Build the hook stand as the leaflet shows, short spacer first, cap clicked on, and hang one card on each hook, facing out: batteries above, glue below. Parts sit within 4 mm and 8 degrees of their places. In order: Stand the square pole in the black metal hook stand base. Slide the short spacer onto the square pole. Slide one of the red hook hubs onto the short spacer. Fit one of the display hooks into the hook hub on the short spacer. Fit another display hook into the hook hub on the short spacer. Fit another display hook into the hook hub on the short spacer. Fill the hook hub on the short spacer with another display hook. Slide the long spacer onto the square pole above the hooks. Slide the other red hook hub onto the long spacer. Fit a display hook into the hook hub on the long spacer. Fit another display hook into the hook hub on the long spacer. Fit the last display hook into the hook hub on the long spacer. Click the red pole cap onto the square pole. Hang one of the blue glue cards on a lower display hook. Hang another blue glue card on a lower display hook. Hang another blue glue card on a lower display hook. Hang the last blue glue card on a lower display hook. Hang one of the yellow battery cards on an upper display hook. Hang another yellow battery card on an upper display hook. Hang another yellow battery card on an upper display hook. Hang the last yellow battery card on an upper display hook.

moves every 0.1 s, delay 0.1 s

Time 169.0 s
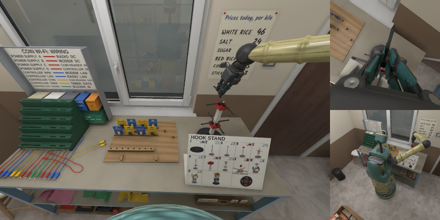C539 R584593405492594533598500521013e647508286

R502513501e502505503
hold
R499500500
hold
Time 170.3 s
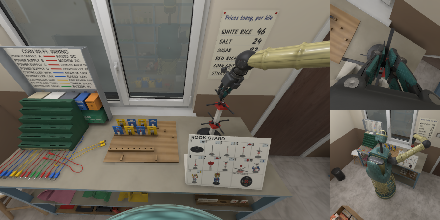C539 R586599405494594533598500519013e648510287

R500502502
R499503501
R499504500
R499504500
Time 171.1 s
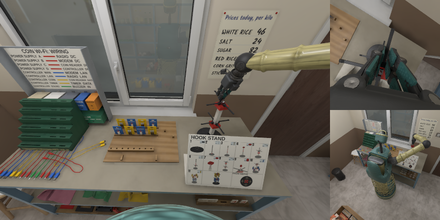C539 R586602406494594534598500519013e648510288

R499504500
hold
hold
hold
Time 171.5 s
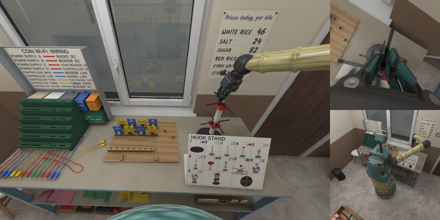C539 R586603406494594533598499519013e647511288

R500504499
R500508500
R499508500
R499506500
hold
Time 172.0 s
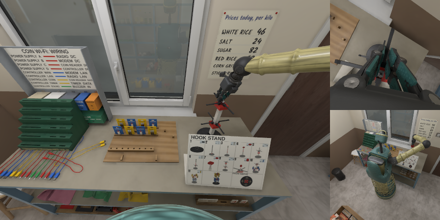C539 R586606406494594533598500519013e647511289

hold
hold
R500500500500500500512
hold
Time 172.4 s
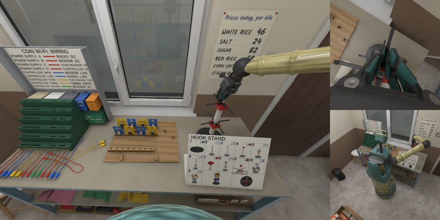C539 R586607406494594533598500519013e647511289

hold
hold
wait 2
R500491497
R500482493e505498489
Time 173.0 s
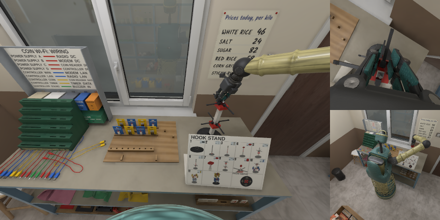C539 R586607406494594533598500519025e647511289

R501473490e507497485
R501470489500500500492e505494484
R498474491500501500500e501492487
R493482493499502500500
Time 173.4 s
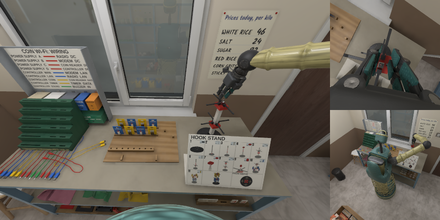C539 R587597402494594534598500519023e649510283

R483495497498505500500
R472507501496509499500
R458517503494513499500e461479533
R447523504494517500500e452480540
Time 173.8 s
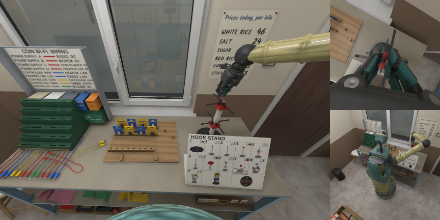C539 R578594401498595530600500508017e638501289

R442527504493519501500e444481544
R440527504493520501500e440486546
R439528504493520501500e440493544
R438528504493520502500e441500542
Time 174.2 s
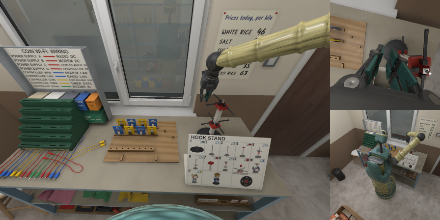C539 R556605403504598522598500483017e619496304

R438528504493521503500e443505540
R438527504493521504500e446509537
R438527504494520504500e448514534
R438527505494520505500e451517531
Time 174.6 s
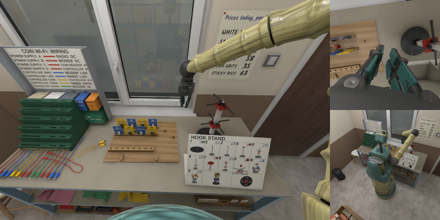C539 R529617405506599509588499453017e594497322

R439527505495520506500e454520529
R439527505495520506500e456522526
R438528504495521506500e456524524
R438527505496521506500e458525522
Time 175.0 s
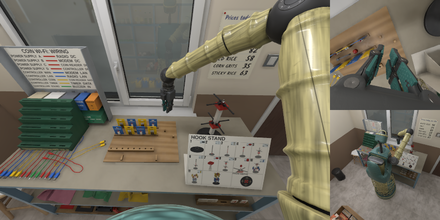C539 R502629407501600500569499428017e572506336

R438527506497520507500e460526519
R438527506497520507500e460527516
R439527505497521507500e461528514
R439526506498521508500e462527512
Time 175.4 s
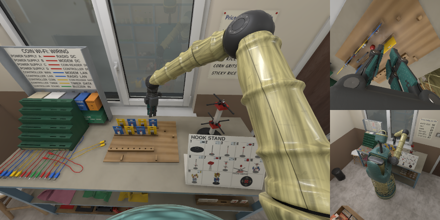C539 R474642409491599495544499410017e552517345

R440526506499520508500e462526509
R443525506500519507500e462525506
R449524505500517507500e466523504
R459523505501514506500e472521503
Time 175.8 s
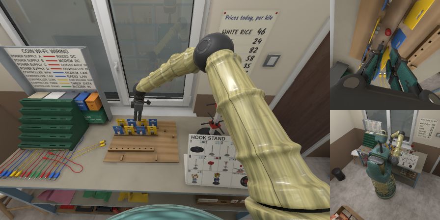C539 R447654412480598496515499401017e534530349

R476524504501509504500
R489526503
R497521502
R499513502
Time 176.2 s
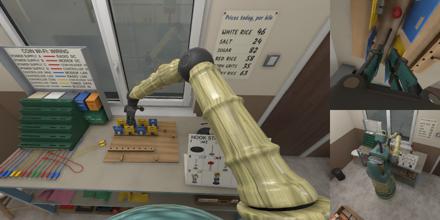C539 R434666413475597499501499400017e524541351

hold
R501501500
hold
hold
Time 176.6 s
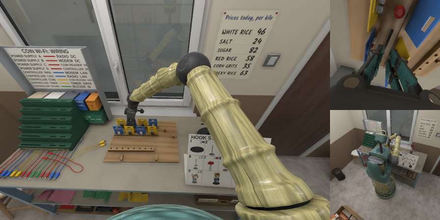C539 R434669413474597500501500400017e523542351

hold
hold
hold
R501500500
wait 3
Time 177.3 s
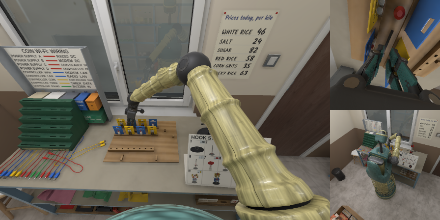C539 R434669413474597500501500400017e524542351

R499507500500501499500
R497515500
R496522500
R496525500e495520504
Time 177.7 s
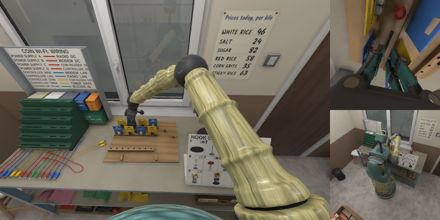C539 R434673413475597500500500400017e522544351

R497525500e496520504
R497522500e495518503
R498517500e496513502
R499512499e497510502
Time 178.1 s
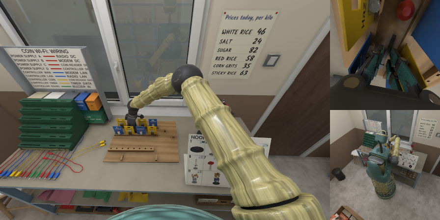C539 R432684413475597500500500400017e519554353

hold
R500501500
R500499500500500500483
hold
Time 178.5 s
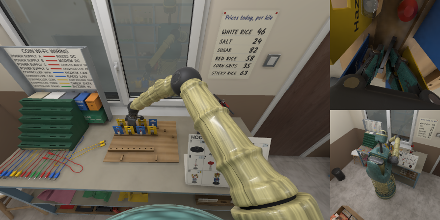C539 R432686413475597500500500400017e519555353

R500500500
hold
hold
hold
R499491500
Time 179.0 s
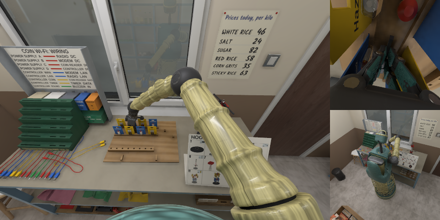C539 R432686413475597500500500400007e519555353

R500481500
R501471499
R503467498
R510464499500500499500e513471495
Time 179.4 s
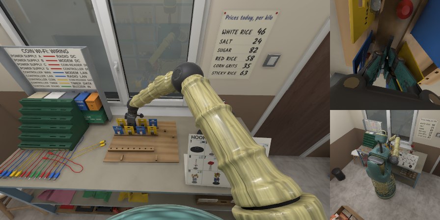C539 R432676413475597500500500400007e520546351

R518462499499499499500
R530458498499498498500
R539454497499498497500
R543451497499498497500e535459489
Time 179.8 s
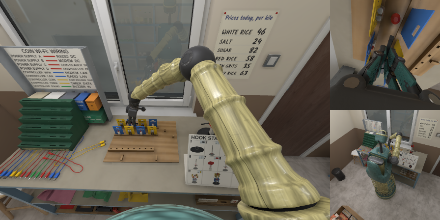C539 R440662412477597500501500400007e527534349

R545450497498498496500e537462488
R545451497498498496500e536464486
R545450497498498496500e535465483
R546451497499498496500e534467482
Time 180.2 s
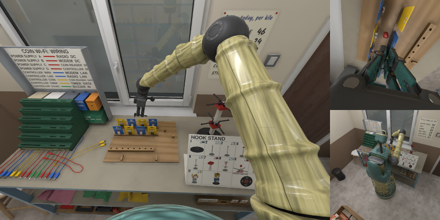C539 R459640411481598499504499400007e543516343

R547453497499497496500e534469481
R551458496498497496500e535472480
R555463496498498496500e537476480
R559470497499498496500e539480481
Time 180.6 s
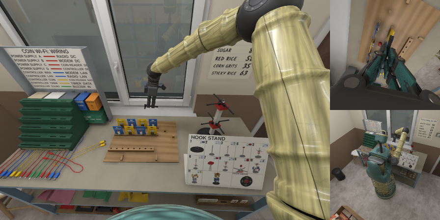C539 R480620409486599497507498400007e558502335

R562476496499498495500e539483481
R564485496499498496500e538488482
R566491496499498496500e538491483
R567495496499498496500e538494484
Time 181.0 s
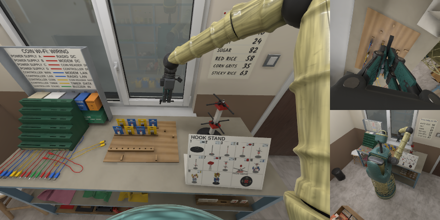C539 R506609407491600496510497401007e576494326

R568497496499498495500e537495484
R567496495499498496500e536497483
R567493495499498496500e535496480
R566490495499498495500e533497479
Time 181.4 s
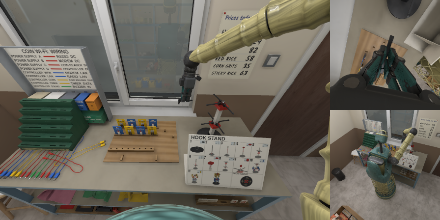C539 R536607405497600494512495401007e593492318

R566487496500498495500e532497479
R565485497500497496500e531497477
R564483496499498496500e529497477
R564481496499498496500e527498477
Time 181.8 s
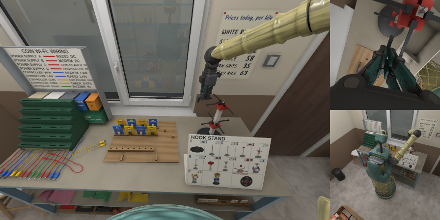C539 R568601402502600494516494402007e611491305

R563480496500498496500e525499477
R557484496500498496500e522501481
R549490497499498496500e518502486
R535504498499499497500e512504495
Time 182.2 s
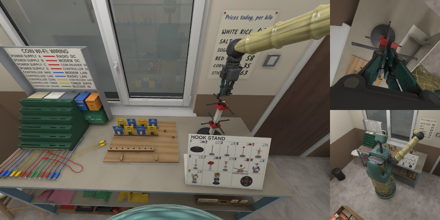C539 R591593401506600494518493402007e620490298

R521517499e507506501
R509518500500500498500e503506504
R503512501
R500505500
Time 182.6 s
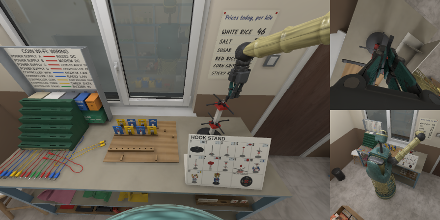C539 R601598400509599493519491402007e624493297

R499502499
hold
hold
hold
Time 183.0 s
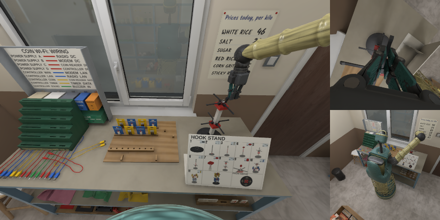C539 R602600400510599493519491402007e624493297

hold
hold
R498499500
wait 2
R500500499
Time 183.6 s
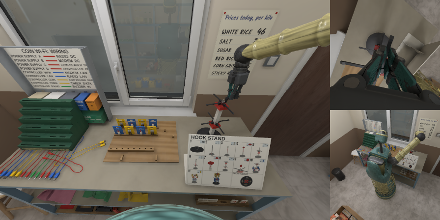C539 R601600400510599493519491402007e624493298

hold
R500500500
R500501500
R501502500500499500500
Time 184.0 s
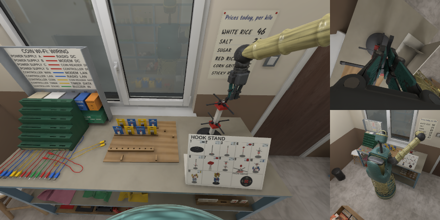C539 R601600400510599493519491402007e624493298

R500503500
R500503500
R499503500
R499503500
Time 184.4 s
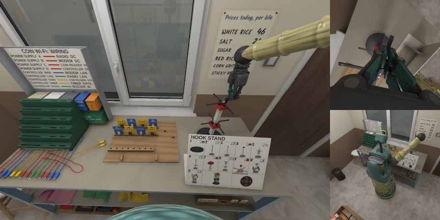C539 R602601400510599493520491402007e624494298

R499503500
R499503500
R500504499
R500503499
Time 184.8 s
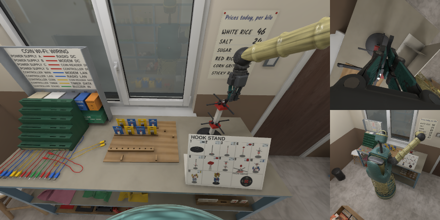C539 R602603400510599493520491402007e624494299

hold
hold
R499504500
R499508500
R499508500
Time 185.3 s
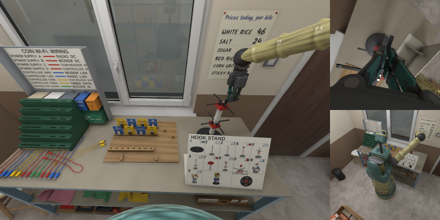C539 R602604400510599493520491402007e624495299

R500505500
R500502500e504504501
Re504503500
hold
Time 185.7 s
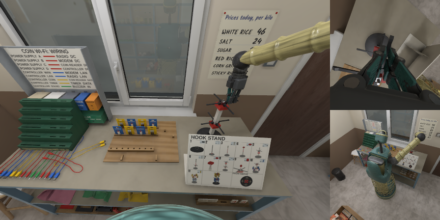C539 R602607400510599493520491402007e624496300

R499500500
R499500499500500500512
hold
R500500500
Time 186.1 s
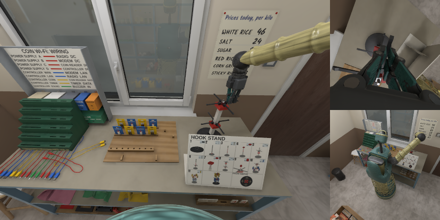C539 R602607400510599493520491402008e625496300

hold
hold
hold
R498490500
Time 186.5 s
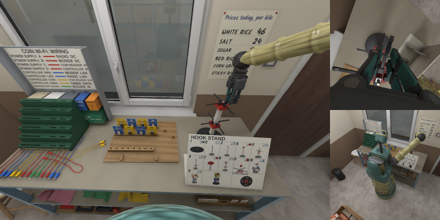C539 R602607400510599493520491402019e625496300

R497480501
R496471502
R494467502e496491492
R487470504e493492497
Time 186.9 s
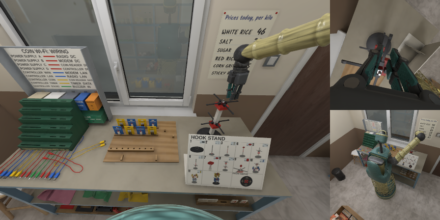C539 R601598401509599493520492402019e623493298

R478478507500500500517e487493504
R462491510500498500500e478494513
R449504511500495500500e473498521
R442517509500490500500e473501524
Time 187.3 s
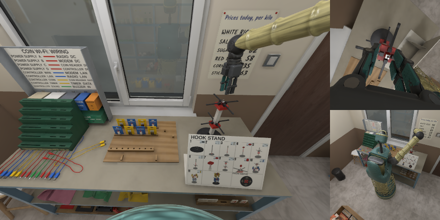C539 R588591404510599494522492403036e617490299

R440526505501486500500e475504524
R440530502502483500500e476506524
R440530502502482501500e475508524
R439530502501482501500e473510525
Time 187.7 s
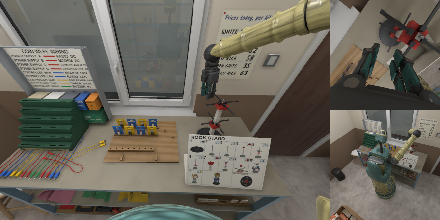C539 R559603407511599498545493411036e602492313

R439531502501482501500e472512526
R440531502502482501500e471513526
R440531502502482501500e470514526
R440531502502482502500e468516526
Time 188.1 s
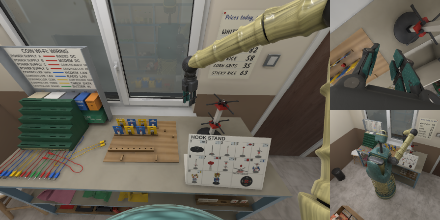C539 R536615408511599501565494424036e592496322

R440531502501482502500e467518525
R440531502501482501500e466521525
R440531502502482501500e465523524
R440531502502482502500e465524523
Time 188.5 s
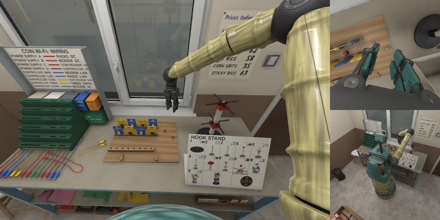C539 R510629409509599505583495445036e577504333

R440530502501482502500e464526522
R441530502501482502500e462527520
R440531502502482502500e462530519
R440531503502482502500e462532517
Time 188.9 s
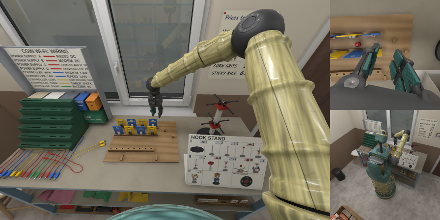C539 R480644411505600509596498472036e556519345

R442531503501483502500e462534516
R450530503501485502500e467533513
R458530502501487501500e472531510
R473530502501491501500e479527508
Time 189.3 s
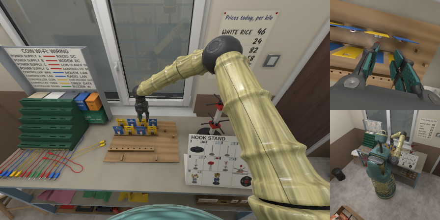C539 R460656412502600509600499493036e544530350

R486528502501496501500e487521506
R495521502501498501500e494516505
R499514501
R501506501
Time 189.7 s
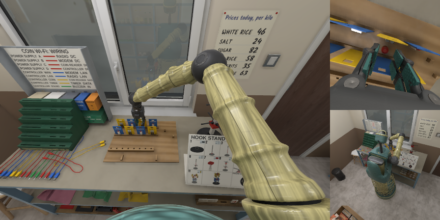C539 R454667413500600510600500499036e537540353

hold
hold
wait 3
R501500500
hold
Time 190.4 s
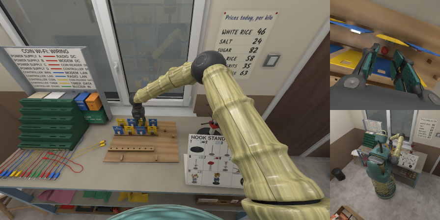C539 R454668413500599510600500499036e537541354

hold
hold
R500506500
R500514500500500499500
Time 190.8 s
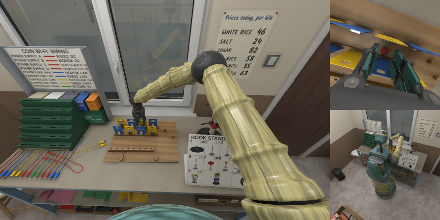C539 R454668413500599510600500499036e537541354

R500520500
R500523501
R500523501e496517504
R500523501e497518504
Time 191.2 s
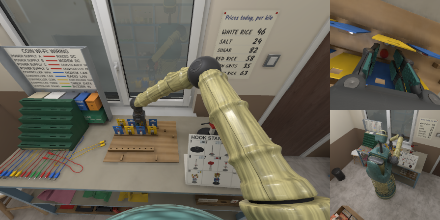C539 R455677413501599510600499499036e535546355

R500521501e496515503
R500519501e495512502
R499514500e497511502
R500508500
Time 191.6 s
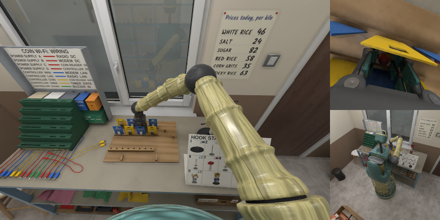C539 R454686414501599510600499499036e533553356

R501504500
R500501500
hold
R500500500500500500464
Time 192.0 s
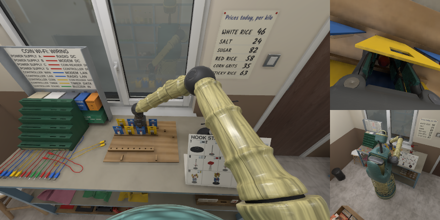C539 R454688414501599510600499499036e533555356

hold
hold
hold
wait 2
R500490499
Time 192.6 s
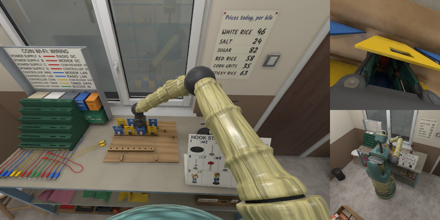C539 R455688414501599510600499499025e533555356

R500479499
R499470498
R499466497e507479496
R500464498e509477495
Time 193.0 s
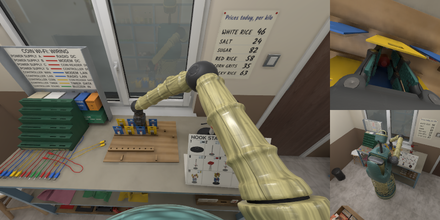C539 R454680413501599510600499499025e534549355

R501464498e508477495
R501464499500499500500e509477494
R503464498500498500500e511480495
R509461497500494500500e518477494
